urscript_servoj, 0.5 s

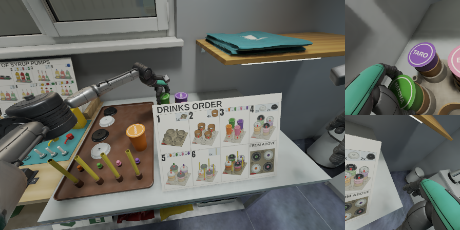R joints 77 77 -48 136 64 -102 76, 427 -284 235, 0 0 -100, 89 -46 0, 96, tips 15 -12 123, 21 106 124, 4 106 125, -13 107 122, -28 104 102. L joints 88 40 -77 65 71 -54 14, 707 247 108, 2 0 -100, -98 21 -2, 64, tips 15 -7 124, 24 -86 125, 7 -86 125, -10 -43 56, -22 -42 50. Torso joints 223. Base. Camera 153 24 483, 73 23 -64, 27 -96 -4
servoj([1.3377, 1.3454, -0.8407, 2.3731, 1.1123, -1.7745, 1.3282]) # right
rq_move(0) # right
set_thumb([0.015, -0.012, 0.123]) # right
set_index([0.021, 0.106, 0.124]) # right
set_middle([0.004, 0.106, 0.125]) # right
set_ring([-0.013, 0.107, 0.122]) # right
set_little([-0.028, 0.104, 0.102]) # right
servoj([1.5275, 0.7039, -1.3520, 1.1310, 1.2462, -0.9403, 0.2406]) # left
rq_move(86) # left
set_thumb([0.015, -0.007, 0.124]) # left
set_index([0.024, -0.086, 0.125]) # left
set_middle([0.007, -0.086, 0.125]) # left
set_ring([-0.010, -0.043, 0.056]) # left
set_little([-0.022, -0.042, 0.050]) # left
set_torso([0.223])
set_base([0.000, 0.000, 0.0000])

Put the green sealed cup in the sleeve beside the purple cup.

servoj([1.3366, 1.3446, -0.8419, 2.3725, 1.1108, -1.7740, 1.3285]) # right
servoj([1.5063, 0.6990, -1.3554, 1.1210, 1.2380, -0.9137, 0.2415]) # left
rq_move(88) # left
set_thumb([0.015, -0.006, 0.124]) # left
set_little([-0.021, -0.041, 0.051]) # left
set_base([0.000, 0.000, 0.0004])
